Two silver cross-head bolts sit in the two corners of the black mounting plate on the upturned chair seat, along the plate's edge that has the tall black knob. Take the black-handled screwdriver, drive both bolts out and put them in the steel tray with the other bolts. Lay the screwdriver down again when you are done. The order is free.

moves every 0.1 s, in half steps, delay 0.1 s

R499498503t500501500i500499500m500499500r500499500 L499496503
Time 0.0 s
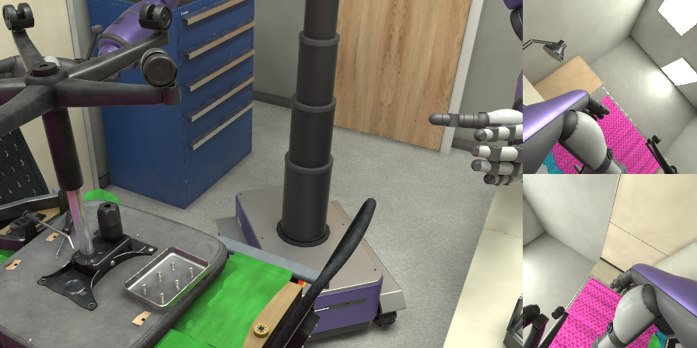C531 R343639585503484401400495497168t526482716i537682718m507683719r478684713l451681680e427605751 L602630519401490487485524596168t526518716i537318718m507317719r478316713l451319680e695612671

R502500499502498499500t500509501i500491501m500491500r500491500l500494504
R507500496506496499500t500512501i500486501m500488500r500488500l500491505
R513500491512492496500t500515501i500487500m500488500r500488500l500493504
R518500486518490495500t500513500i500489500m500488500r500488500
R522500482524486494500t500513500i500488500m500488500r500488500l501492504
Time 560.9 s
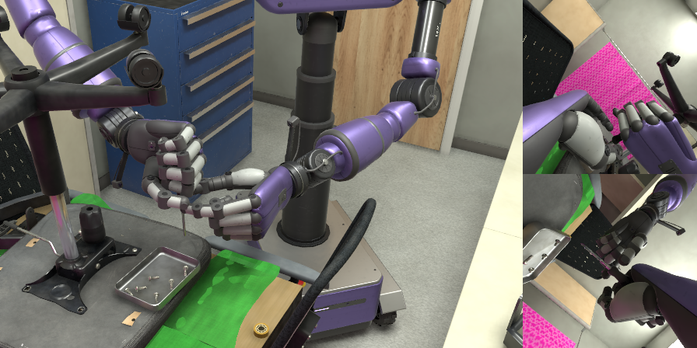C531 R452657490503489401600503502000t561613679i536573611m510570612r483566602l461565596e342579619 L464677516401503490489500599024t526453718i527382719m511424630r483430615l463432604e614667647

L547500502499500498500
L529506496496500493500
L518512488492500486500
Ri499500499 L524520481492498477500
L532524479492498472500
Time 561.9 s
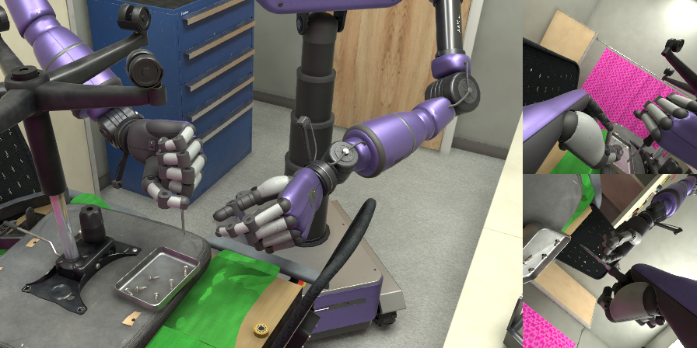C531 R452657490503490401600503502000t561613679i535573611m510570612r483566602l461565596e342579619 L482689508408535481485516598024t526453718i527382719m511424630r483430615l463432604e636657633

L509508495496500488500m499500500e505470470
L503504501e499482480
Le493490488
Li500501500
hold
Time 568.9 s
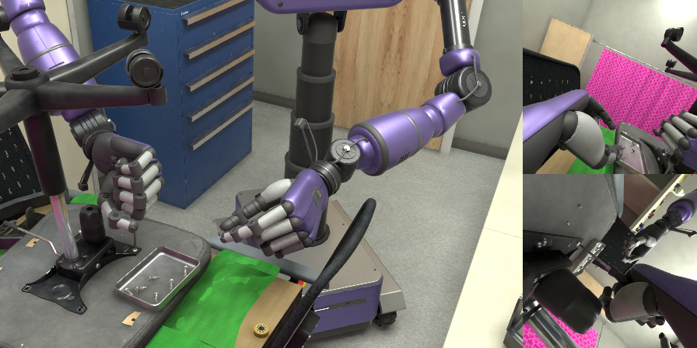C531 R424673491493498400599513493000t561613679i536574611m510570612r483566602l461565596e342570620 L484691506411541480486518597024t526453718i536383720m504424630r483430615l463432604e638653630

hold
R499500503
hold
hold
R490498503497516499500
R481498503497528499500
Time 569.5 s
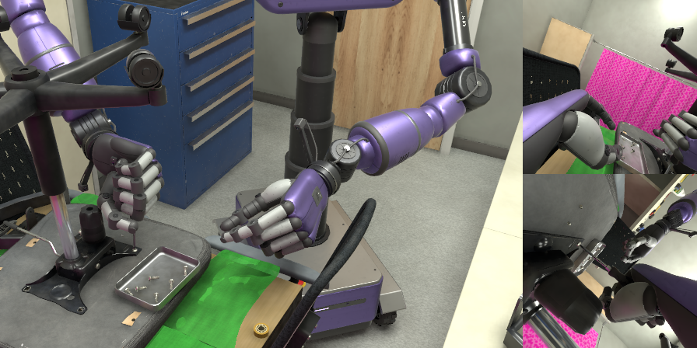C531 R424673491491498400599513491000t561613679i536573611m510570612r483566602l461565596e342571620 L484691506411541480486519597024t526453718i536383720m504424630r483430615l463432604e638653630

R485500506500522500500
hold
hold
hold
R489496506497516499500
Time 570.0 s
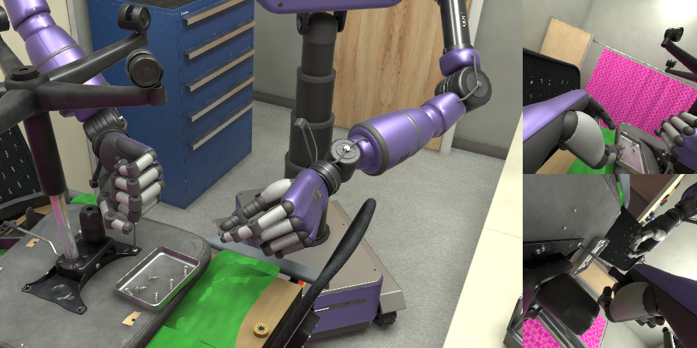C531 R421673491479498402597513479000t561613679i536573611m510570612r483566602l461565596e342573620 L484691506411541480486518597024t526453718i536383720m504424630r483430615l463432604e638653630

R481496508498528501500
R486498508500522500500i500501500
R496498505
R499498503500502500500
hold
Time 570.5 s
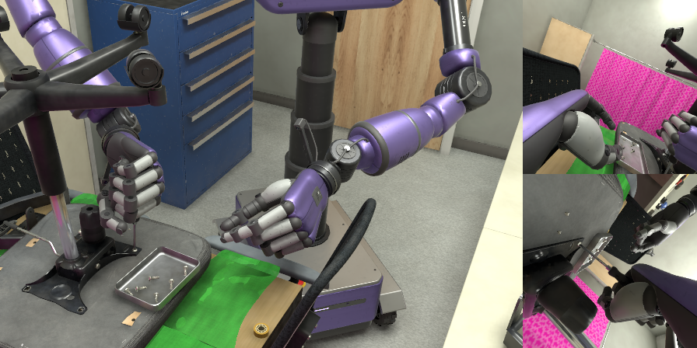C531 R417673492466497406593513465000t561613679i536574611m510570612r483566602l461565596e342578621 L484691506411541480486518597024t526453718i536383720m504424630r483430615l463432604e638653630

hold
R489498506500514500500
R481498510500528500500
R487500509500522500500
Ri500499500
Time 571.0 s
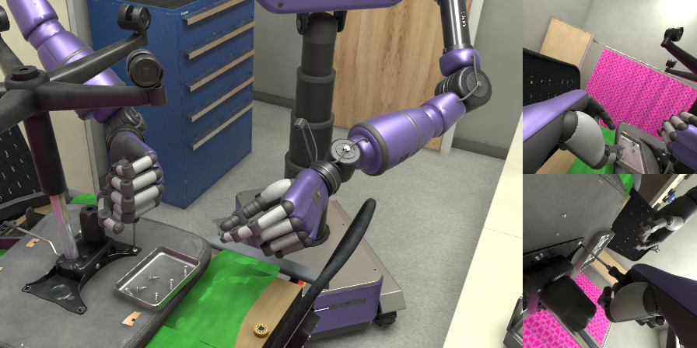C531 R414673493455497411588513455000t561614679i536574611m510570612r483566602l461565596e342583621 L484691506411541480486518597024t526453718i536383720m504424630r483430615l463432604e638653630

R498498505
hold
hold
R498494501i501500500
R498490501
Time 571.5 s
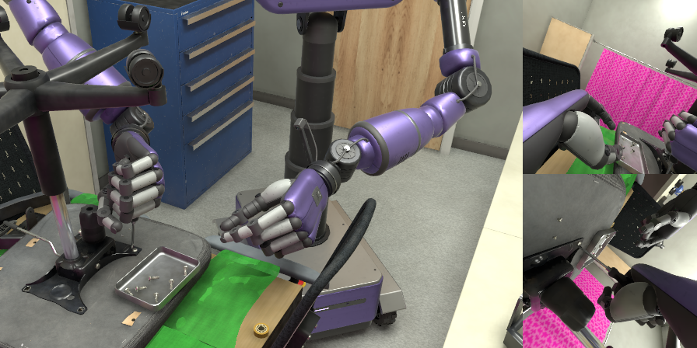C531 R414673494453497412587513453000t561614679i536573611m510570612r483566602l461565596e342583621 L484691506411541480486518597024t526453718i536383720m504424630r483430615l463432604e638653630

R504490500
R511494499502502499500
R511496499
hold
Ri499500500
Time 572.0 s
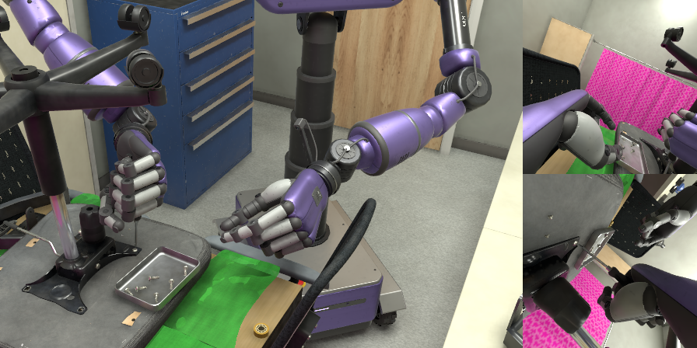C531 R416672493452497412587514452000t561614679i537573611m510570612r483566602l461565596e343584621 L484691506411541480486518597024t526453718i536383720m504424630r483430615l463432604e638653630

R497498504
R499500503499496498500
R501498502498488496500
R503498501498480496500
R504498498498476496500
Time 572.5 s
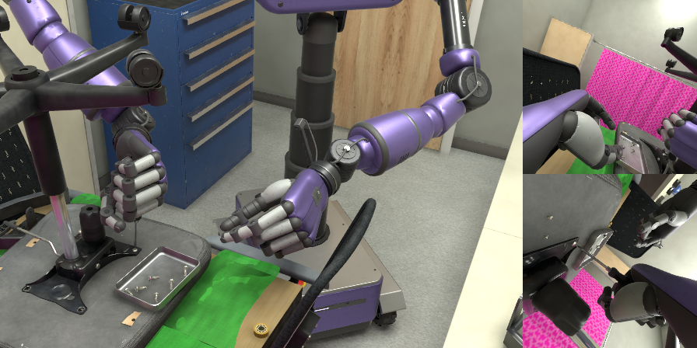C531 R417672493457497410590511457000t561614679i536573611m510570612r483566602l461565596e342580621 L484691506411541480486518597024t526453718i536383720m504424630r483430615l463432604e638653630

R504498498498476496500
R504498500497476495500
R504498500499476494500
R504498500500476496500
R504498500498478496500
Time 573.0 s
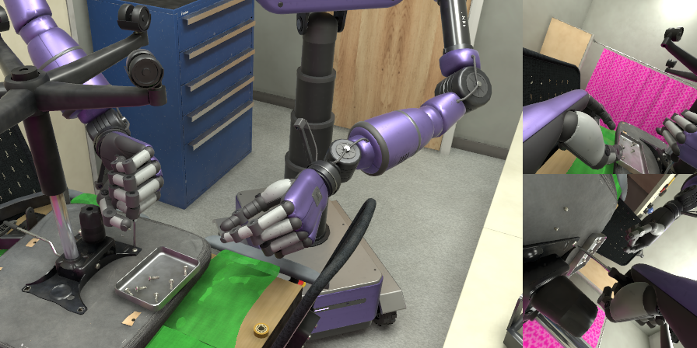C531 R420672492479497402598506479000t561614679i536573611m510570612r483566602l461565596e342573620 L484691506411541480486519597024t526453718i536383720m504424630r483430615l463432604e638653630

R502500499499488498500
R500500500500496500500i501500500
hold
hold
R500500504
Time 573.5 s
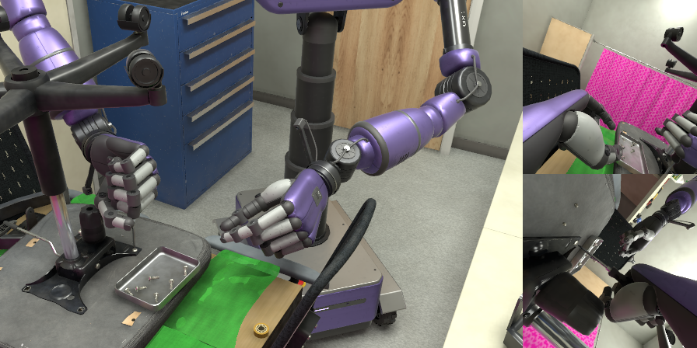C531 R421672491488496401599504487000t561614679i537573611m510570612r483566602l461565596e342573620 L484691506411541480486519597024t526453718i536383720m504424630r483430615l463432604e638653630

R503502505
R503502505
hold
Ri499500500
hold
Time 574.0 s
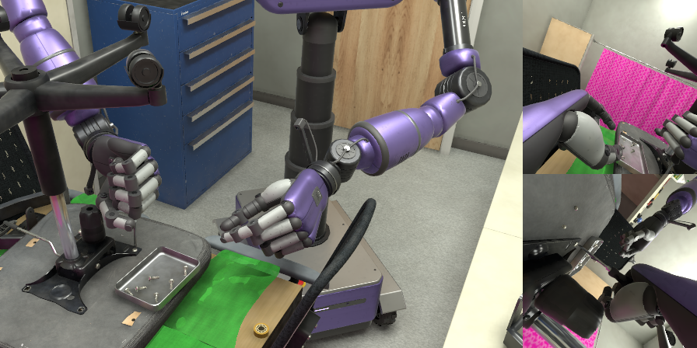C531 R422672492487496401599505487000t561614679i537573611m510570612r483566602l461565596e342574620 L484691506411541480486519597024t526453718i536383720m504424630r483430615l463432604e638653630

hold
R496498502
hold
hold
hold
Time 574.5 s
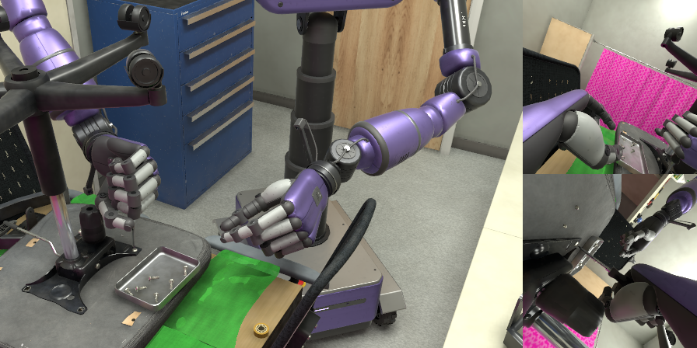C531 R421673492487496401599505487000t561614679i536574611m510570612r483566602l461565596e342573620 L484691506411541480486518597024t526453718i536383720m504424630r483430615l463432604e638653630

hold
hold
Ri501500500
R501498502
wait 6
R500500504
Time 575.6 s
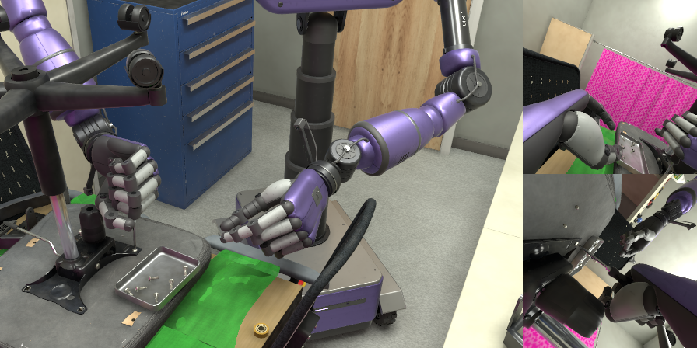C531 R421673491487496401599505487000t561614679i536573611m510570612r483566602l461565596e342574620 L484691506411541480486518597024t526453718i536383720m504424630r483430615l463432604e638653630

Ri499499500
R499500503
hold
hold
Ri500500499
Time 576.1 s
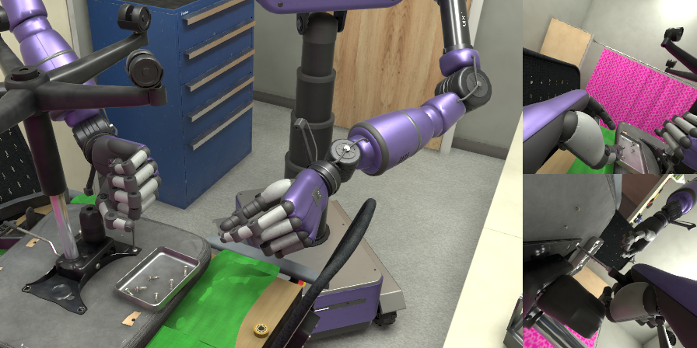C531 R421673492487496401599505487000t561613679i536573611m510570612r483566602l461565596e342574621 L484691506411541480486518597024t526453718i536383720m504424630r483430615l463432604e638653630

hold
hold
hold
R501498502i501500500
R501500502
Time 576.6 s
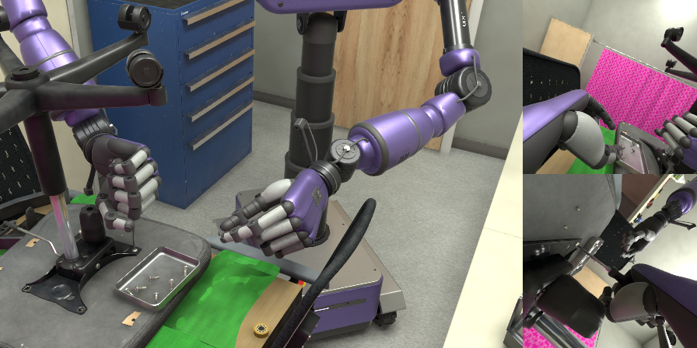C531 R421673492487496401599505487000t561613679i536573611m510570612r483566602l461565596e342574620 L484691506411541480486519597024t526453718i536383720m504424630r483430615l463432604e638653630

R504500503
hold
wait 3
R499500503
hold
R501500502i499500500
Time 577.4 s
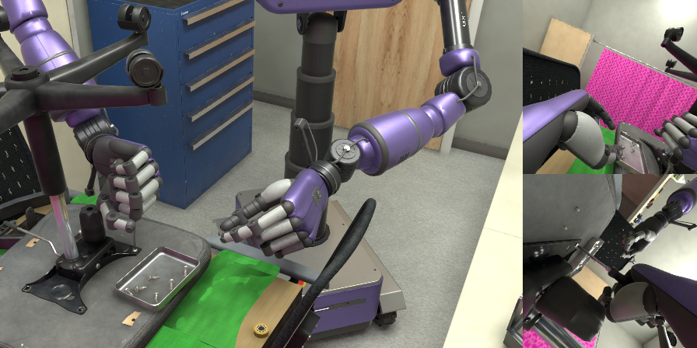C531 R422673491487496401599505487000t561613679i536573611m510570612r483566602l461565596e342575621 L484691506411541480486519597024t526453718i536383720m504424630r483430615l463432604e638653630

hold
R499500503
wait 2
R499498503498500501500
R498498501497500504500
R498496501495500507500i501500500
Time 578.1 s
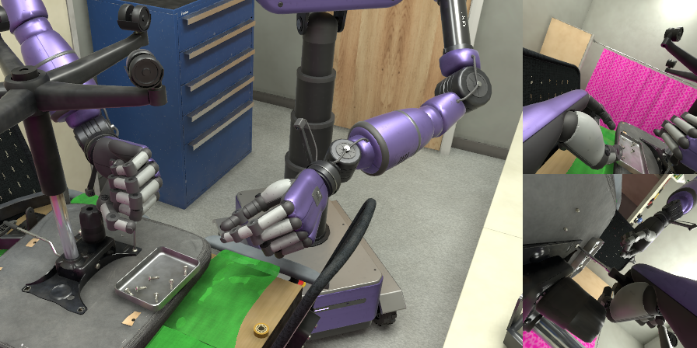C531 R422674491487496401599505487000t561613679i535573611m510570612r483566602l461565596e342575621 L484691506411541480486518597024t526453718i536383720m504424630r483430615l463432604e638653630

R497494504494498510500
R497494504494498510500
R497492504494500510500
R496492502494500510500
R497492504496500509500
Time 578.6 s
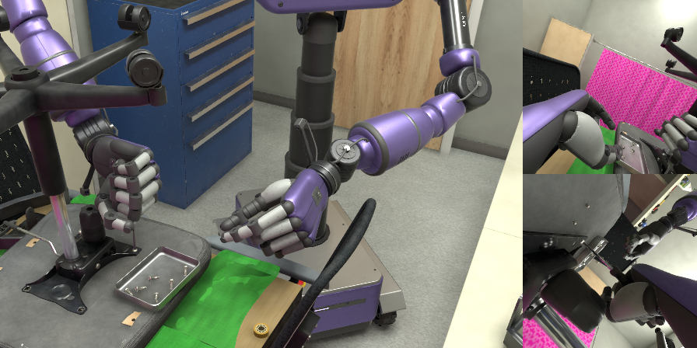C531 R422672491488491401598513487000t561613679i536573611m510570612r483566602l461565596e342574620 L484691506411541480486519597024t526453718i536383720m504424630r483430615l463432604e638653630

R499494503497500506500
Rm499500499
Rm499501499
hold
R499498503499498503500
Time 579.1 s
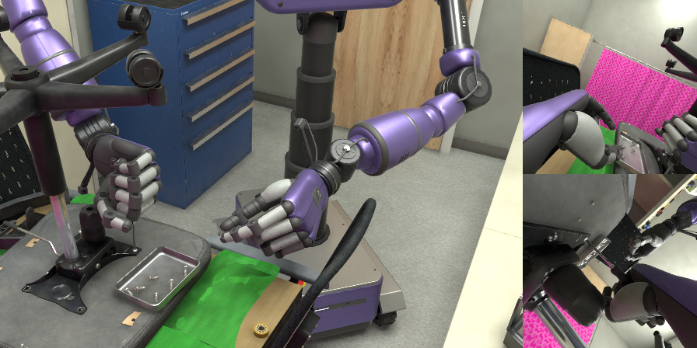C531 R421671491488489401598516486000t561613679i536573611m509570612r483566602l461565596e342574620 L484691506411541480486518597024t526453718i536383720m504424630r483430615l463432604e638653630

R496496502497498506500
R496496502496498509500m500501499
R496496502495498512500i499501499
R496494502495498512500
R496496502496498509500
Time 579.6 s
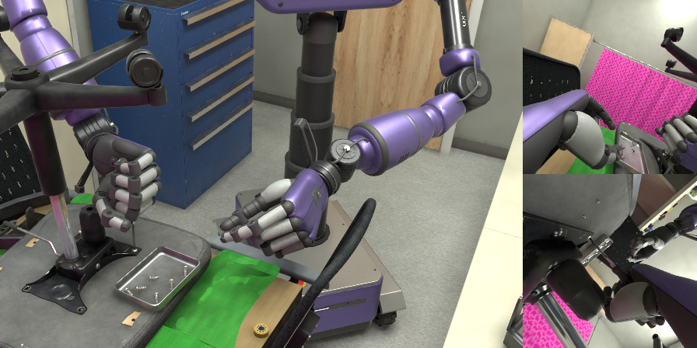C531 R421671491489486402597521486000t561614679i536574611m510569613r483566602l461565596e342573620 L484691506411541480486519597024t526453718i536383720m504424630r483430615l463432604e638653630

hold
hold
Ri500499500
R499500503496496509500m500503498
R499500503493494513500
R498500501492494515500i501500499m500503497
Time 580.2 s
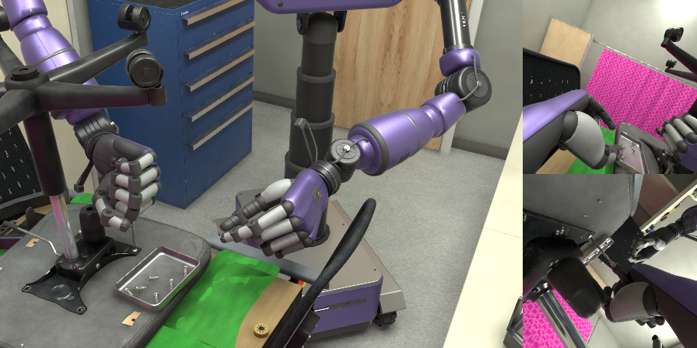C531 R421670492489485402596523486000t561614679i536574611m510569613r483566602l461565596e342573620 L484691506411541480486519597024t526453718i536383720m504424630r483430615l463432604e638653630

R496502500492494515500
R494502501493494513500m499504497
hold
Ri500499499m499505496
hold
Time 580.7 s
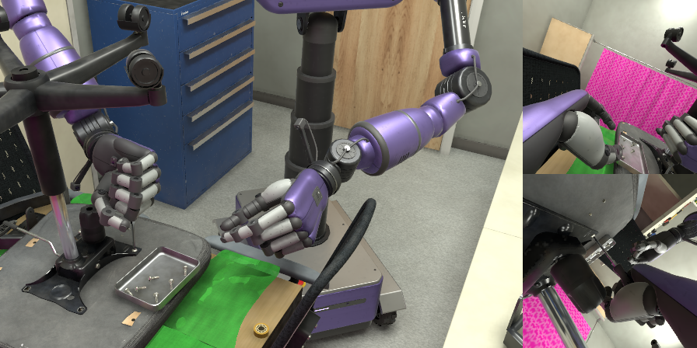C531 R421670492491484402596526487000t561614679i536574611m510569613r483566602l461565596e342572620 L484691506411541480486519597024t526453718i536383720m504424630r483430615l463432604e638653630

R496502500m499506496
R498502501491494514500
R498502501489492522500
R498502501486492525500m499507496
R493502499486492525500
R488504499487492523500m499508495
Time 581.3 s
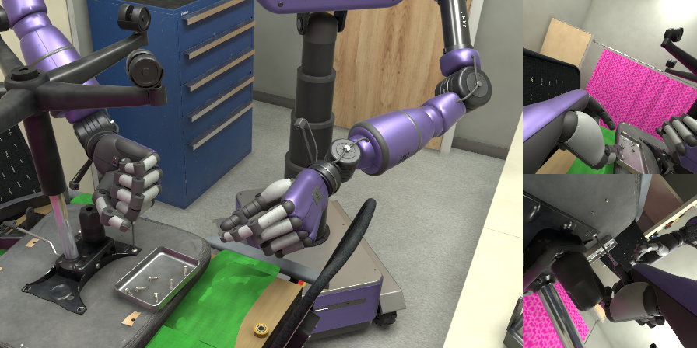C531 R423670492492482402594531487000t561614679i536574611m510569613r483566602l461565596e342572620 L485691506411541480486519597024t526453718i536383720m504424630r483430615l463432604e638653630

hold
hold
Ri499499499m499509495
hold
Rm499510494
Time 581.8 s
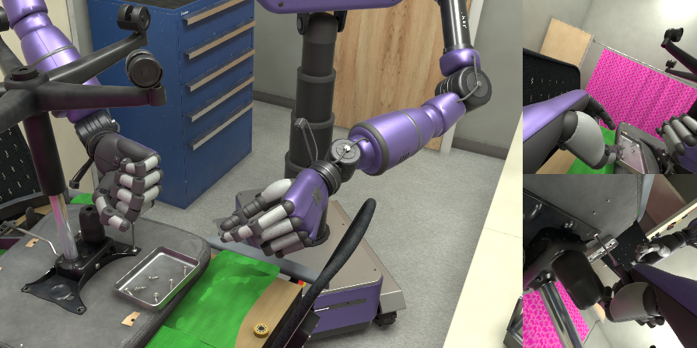C531 R422669492491482402594532486000t561614679i536574611m510568613r483566602l461565596e342572620 L485691506411541480486519597024t526453718i536383720m504424630r483430615l463432604e638653630

hold
Ri500498498
R488506499486488521500m499511494
R486506499484488525500
R487508498483484527500
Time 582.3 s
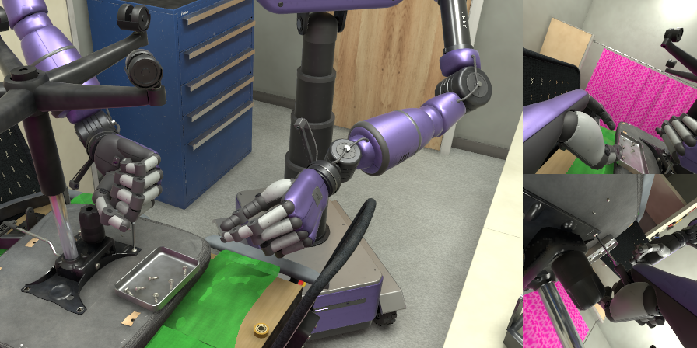C531 R422669491492481402594532486000t561614679i536574612m510569613r483566602l461565596e342573620 L485691506411541480486519597024t526453718i536383720m504424630r483430615l463432604e638653630

R491510496481476528500
R492512493479472529500
hold
hold
hold
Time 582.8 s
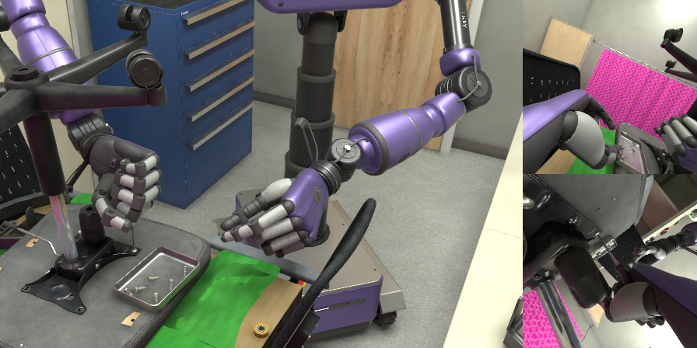C531 R424670491499482402594532493000t561614679i536573612m510568613r483566602l461565596e342572620 L485691506411541480486519597024t526453718i536383720m504424630r483430615l463432604e638653630

hold
R491510496476472527500
R499510494476462527500i500498497
R494512494476468527500
hold
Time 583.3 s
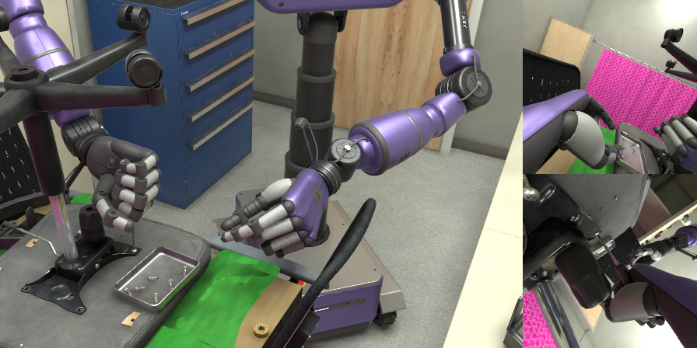C531 R426670490508481402595531502000t561614679i536573611m510568613r483566602l461565596e342572620 L485691506411541480486519597024t526453718i536383720m504424630r483430615l463432604e638653630

R485510497474484528500m498512494
hold
hold
R484510491474474523500
R489512488475464520500
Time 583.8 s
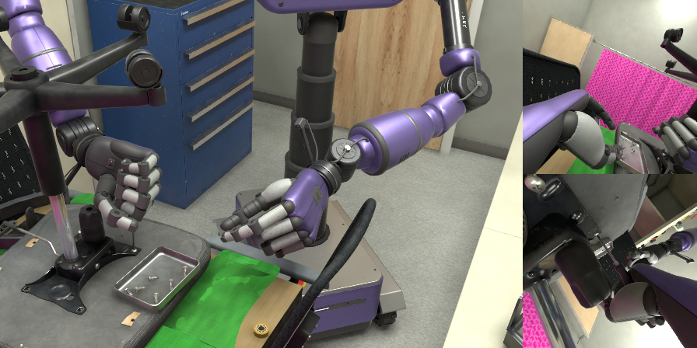C531 R428669491512481402594533505000t561614679i536573611m509568613r483566602l461565596e342572620 L485691506411541480486519597024t526453718i536383720m504424630r483430615l463432604e638653630

R484514488476470519500
hold
R476510490
Ri501499497
R474510489472486520500
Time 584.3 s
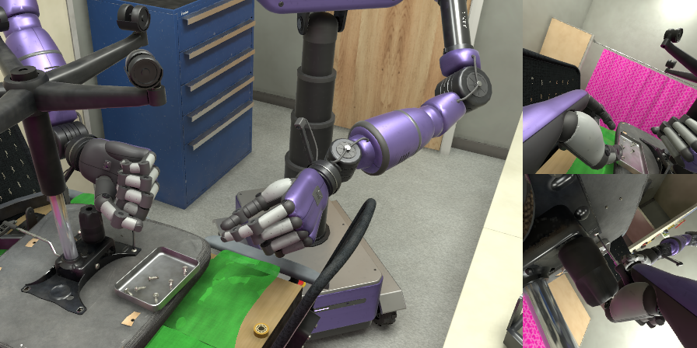C531 R431670491522482404593533516000t561614679i536573611m509568613r483566602l461565596e342572620 L485691506411541480486519597024t526453718i536383720m504424630r483430615l463432604e638653630

R480510488474478519500
R485512485474470516500m500512495
R483512484474474514500i499498498
R476512485
hold
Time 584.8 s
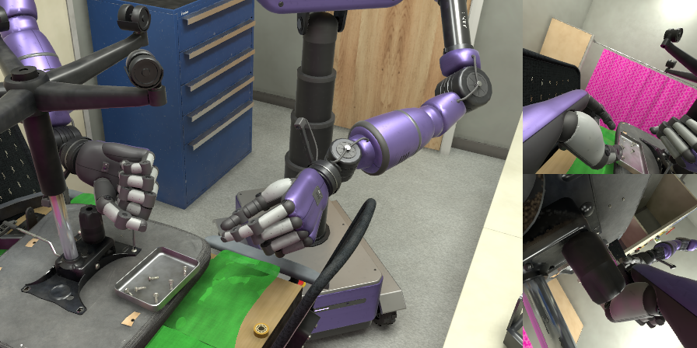C531 R434670491531483407591532525000t561614679i536574611m509568613r483566602l461565596e342574620 L485691506411541480486519597024t526453718i536383720m504424630r483430615l463432604e638653630

hold
R483510489471476513500
R489510488470466512500
R484512486470470512500
R480512488
